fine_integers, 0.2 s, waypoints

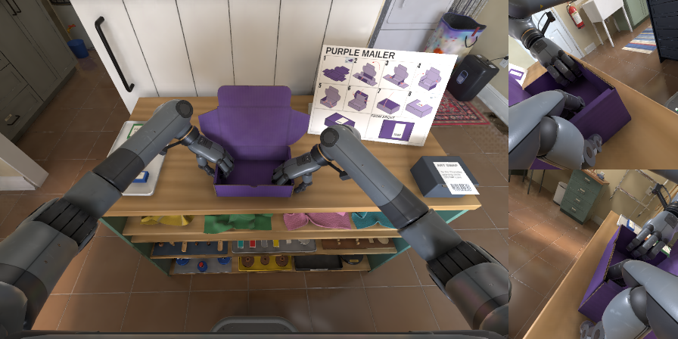R 510 -117 853, -10 4 -99, 1 100 4, 28, tips 18 32 120, 26 76 117, 6 77 114, -15 75 110. L 559 129 866, -11 -1 -99, 17 99 -3, 3, tips 23 -53 116, 26 -73 114, 6 -71 114, -15 -67 108. Base. Head 0 53. Camera 122 2 1465, 61 0 -79, 0 -100 0
51035,-11730,85280,-102,-30406,-577,2837,1802,3160,11963,2638,7552,11660,560,7743,11369,-1533,7491,10972,55941,12909,86576,-2558,-30199,328,277,2273,-5284,11601,2624,-7327,11397,560,-7094,11384,-1468,-6746,10820,0,0,0,-2,9194

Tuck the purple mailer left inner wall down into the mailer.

50983,-12148,84510,-106,-30352,-516,5170,2202,360,12263,2538,6852,11860,560,7614,11601,-1533,7491,11272,56153,12812,86362,-2449,-30218,331,0,2098,-7477,9998,2523,-6318,11195,560,-6289,11083,-1368,-6046,10520,0,0,2,-9,9191
